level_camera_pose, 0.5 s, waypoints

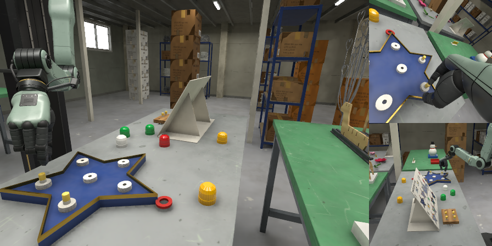R -353 236 477, 0 100 0, 39 0 -92, 14, tips 19 33 149, 20 79 150, 8 52 90, -14 48 80. Base. Camera 330, 1 28 96, 100 -3 0
R412559369500600500539500408014t500500500i500500500m500500500r500500500 B500500500

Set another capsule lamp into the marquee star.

R430557413500600500540500408014
